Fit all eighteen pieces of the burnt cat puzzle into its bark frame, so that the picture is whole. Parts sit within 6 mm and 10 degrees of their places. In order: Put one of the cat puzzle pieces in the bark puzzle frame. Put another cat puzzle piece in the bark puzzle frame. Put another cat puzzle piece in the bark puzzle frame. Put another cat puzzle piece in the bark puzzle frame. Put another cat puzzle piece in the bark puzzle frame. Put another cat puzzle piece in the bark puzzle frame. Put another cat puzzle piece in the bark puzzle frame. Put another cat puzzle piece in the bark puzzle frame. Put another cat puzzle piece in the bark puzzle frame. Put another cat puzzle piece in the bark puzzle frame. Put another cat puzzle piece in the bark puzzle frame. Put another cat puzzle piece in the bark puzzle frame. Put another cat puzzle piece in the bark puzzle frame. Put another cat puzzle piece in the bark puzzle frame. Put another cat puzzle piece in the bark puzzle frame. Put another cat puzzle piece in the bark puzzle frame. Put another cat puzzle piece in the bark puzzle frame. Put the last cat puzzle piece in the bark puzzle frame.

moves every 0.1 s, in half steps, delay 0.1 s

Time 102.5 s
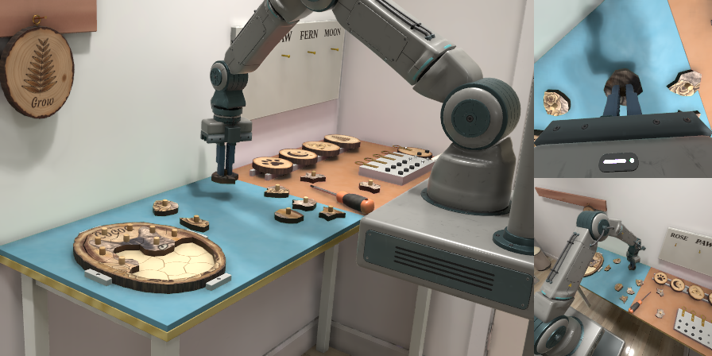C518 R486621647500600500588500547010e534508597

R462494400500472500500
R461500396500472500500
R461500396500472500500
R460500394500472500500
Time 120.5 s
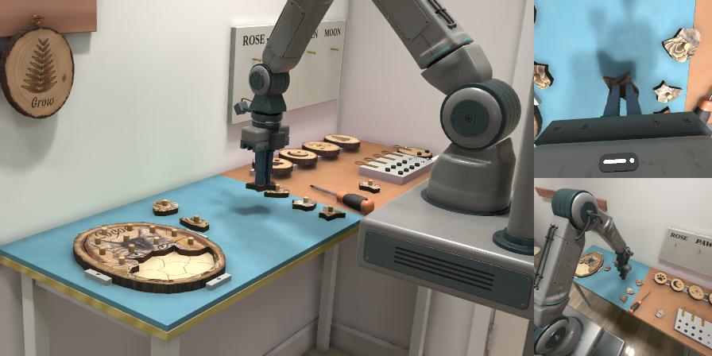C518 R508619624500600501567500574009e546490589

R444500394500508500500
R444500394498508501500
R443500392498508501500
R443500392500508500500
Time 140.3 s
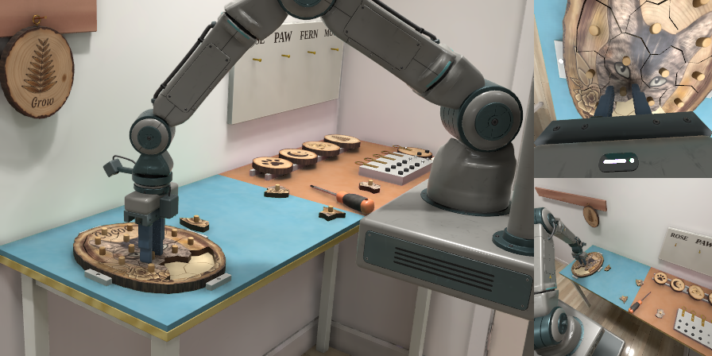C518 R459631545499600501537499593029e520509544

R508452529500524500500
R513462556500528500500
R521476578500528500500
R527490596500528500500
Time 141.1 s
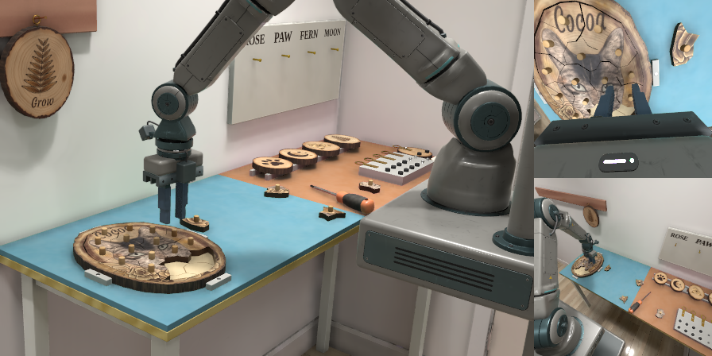C518 R467621570499600501567500575029e526500555

R531510600500528500500
R525522590500528500500
R521532575500528500500
R514542550500528500500
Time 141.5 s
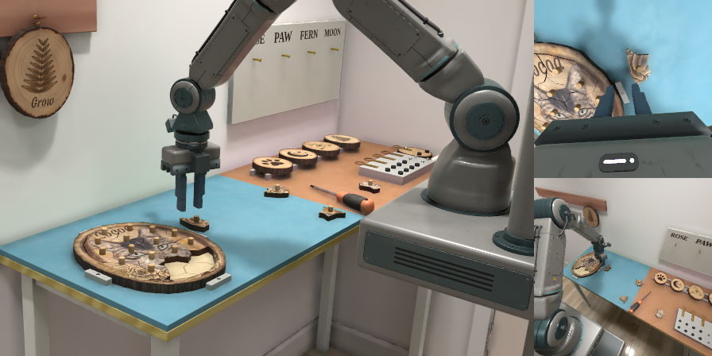C518 R473623590499600501580500560029e527500565

R508544529500528500500
R503536510500522500500
R502522503500516500500
R500508500
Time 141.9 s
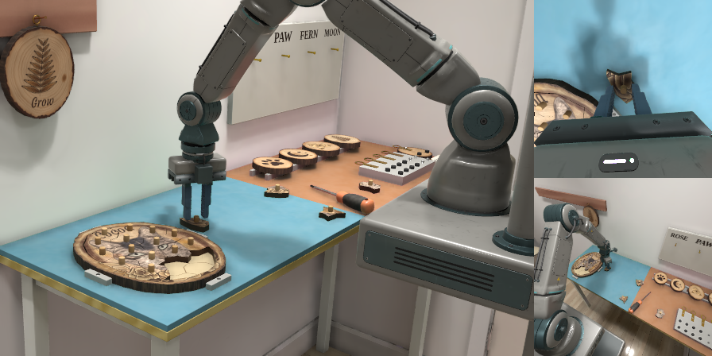C518 R475631597500600500590500544029e524506569

hold
hold
R500500500500500500472
hold
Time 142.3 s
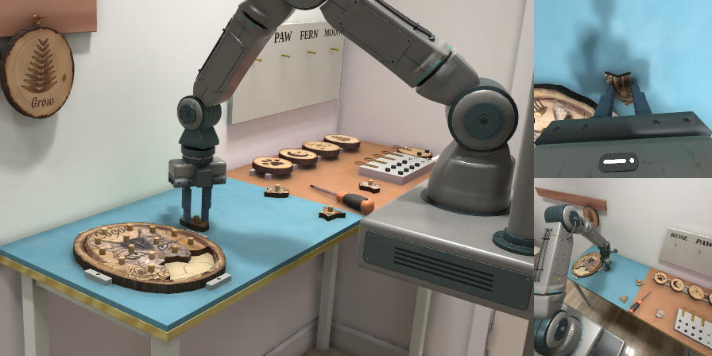C518 R474632597499600500591500541029e523507569

hold
hold
hold
R500492500
R500480500
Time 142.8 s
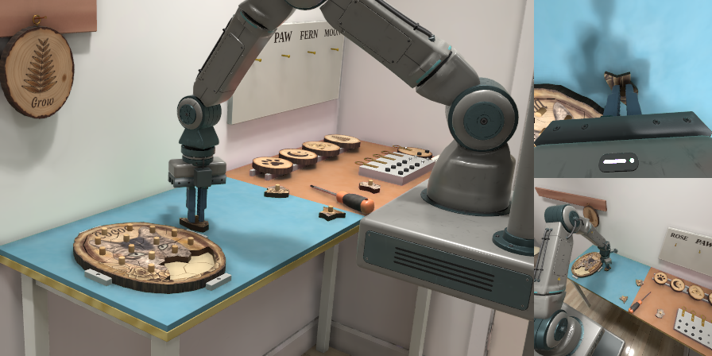C518 R474632597499600500591500541009e523507569

R500462497500498500500
R501444494500494500500
R499442480500482500500
R500454462500470500500
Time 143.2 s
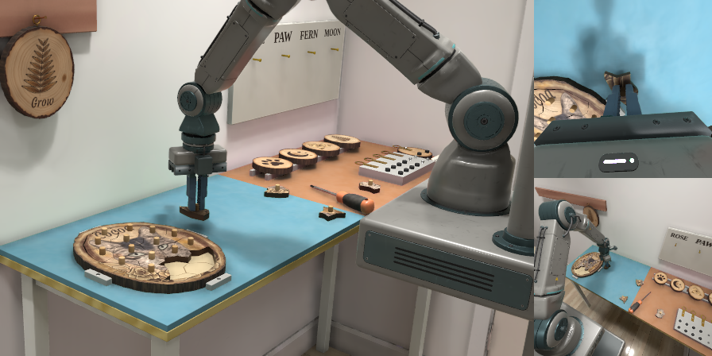C518 R475624596499600500590501544009e526502568

R501474440500462500500
R502488425500460500500
R501496415500460500500
R503500413500460497500
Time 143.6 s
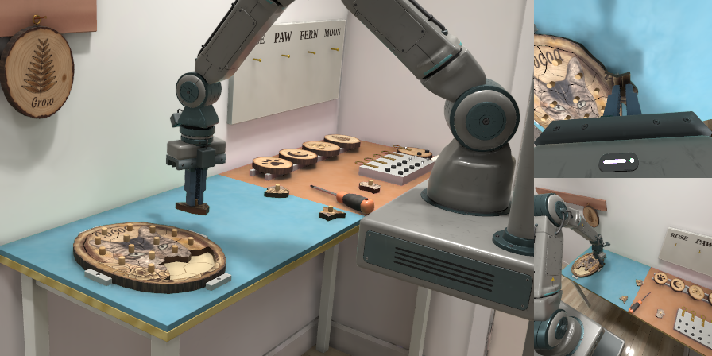C518 R475619584499600500576501565009e530496563

R503500413500460500500
R503500413500460500500
R502500412500460500500
R502500412499460498500
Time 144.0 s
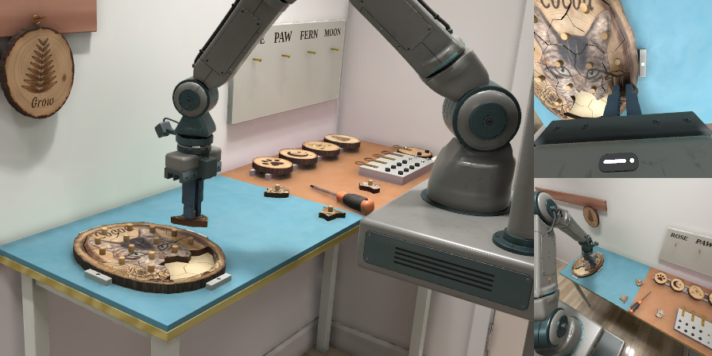C518 R475619566499600501555500584009e531494556

R501500415500460500500
R501498415500460500500
R502504412500460500500
R501512415500460500500
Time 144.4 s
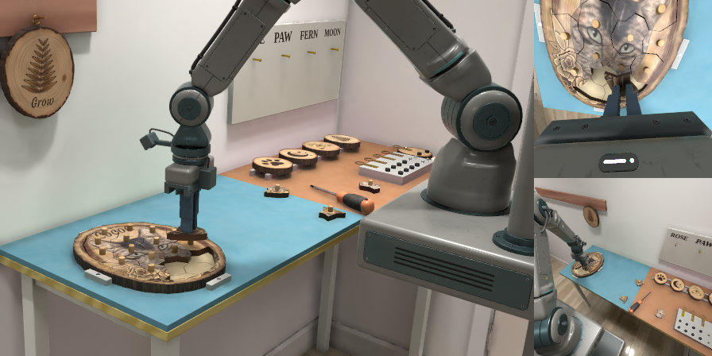C518 R475619548500600501529499596009e532494549

R502524425500460500500
R502532438498460501500
R501532456497464500500
R500524474499474498500
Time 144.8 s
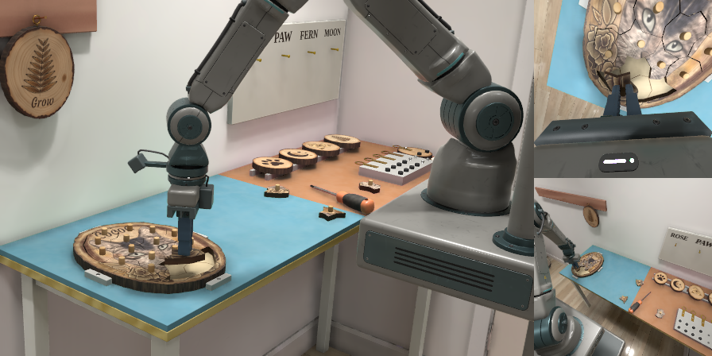C518 R475624534499600501501500600009e530497543

R500514490500484500500
hold
hold
hold
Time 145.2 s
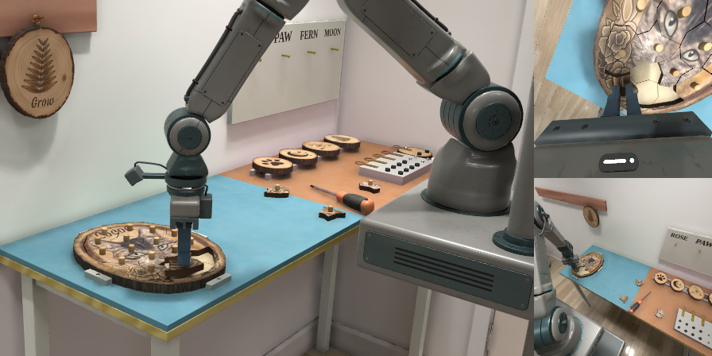C518 R475627532499600500491500600009e528499542

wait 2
R500502500
R500504500
R501508502
R501510502
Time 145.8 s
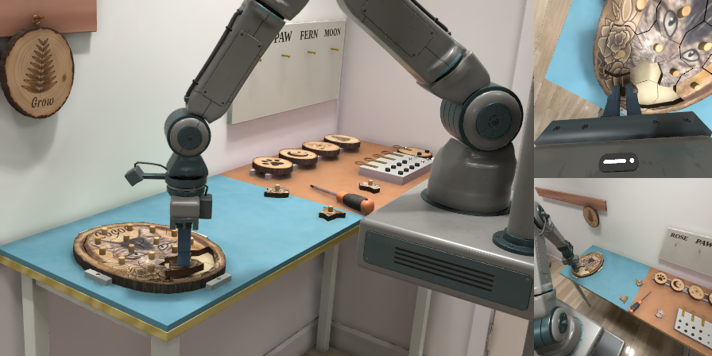C518 R475627532499600500491500600009e527499542

R500512500
R499512498
R499512498
R499512498
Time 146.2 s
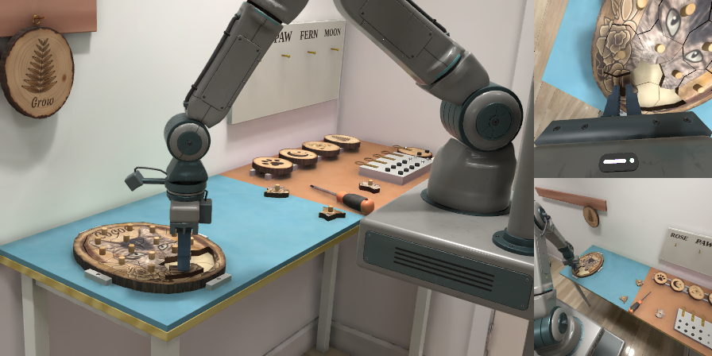C518 R475630532500600500491500600009e526501542

R499508498500502500500
hold
hold
R502500499500500500519
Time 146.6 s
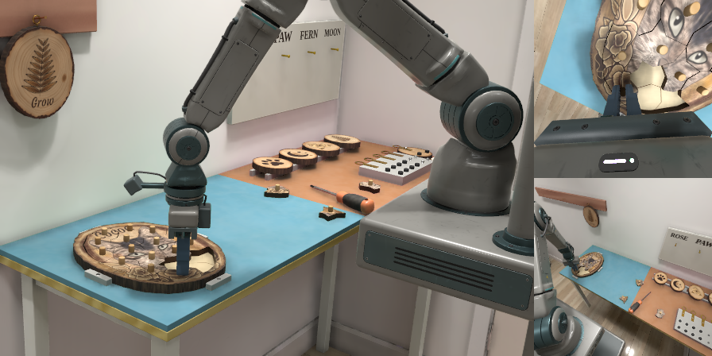C518 R475631531500600500492500600009e525502541

hold
hold
hold
hold
R501492502500502500500
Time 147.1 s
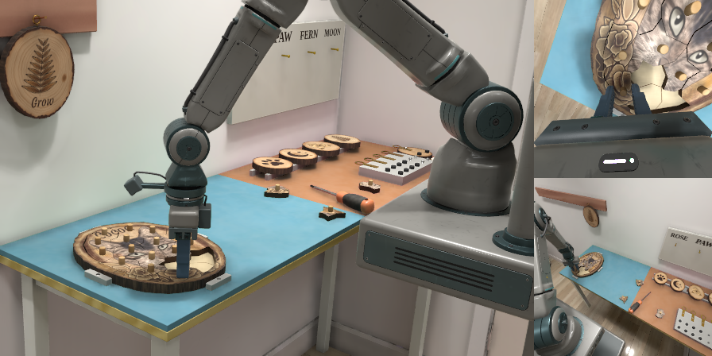C518 R475631531500600500492500600028e525502541

R501480502500506500500
R503464510500514500500
R507454522500522500500
R516458549500526500500
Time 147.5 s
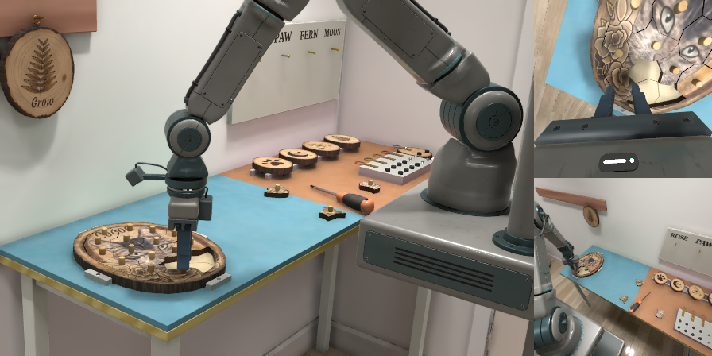C518 R475626532499600500499500600028e527499541

R525470577500526500500
R533486599500528500500
R537494608500528500500
R538498613500526500500
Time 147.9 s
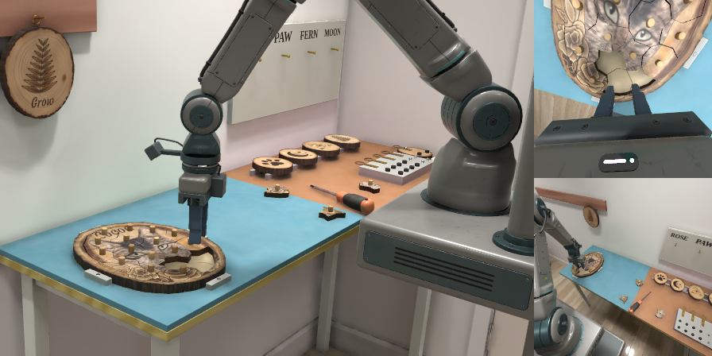C518 R481621548499600500518500598028e533493548

R538500615500526500500
R539500614500526500500
R540500611500528500500
R538500613500528500500
